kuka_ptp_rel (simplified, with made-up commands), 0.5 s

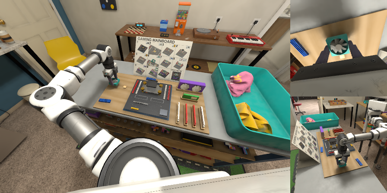R joints -55 97 92 79 83 89 87, 818 160 884, 0 0 -100, 94 -35 1, 59. Torso joints 583. Base. Camera 246 -8 1369, 63 -7 -77, -11 -99 0

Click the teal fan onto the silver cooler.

PTP_REL {A1 2.36, A2 4.20, A3 -3.70, A4 11.61, A5 -4.10, A6 1.99, A7 -14.49}
GRIP(49.1)
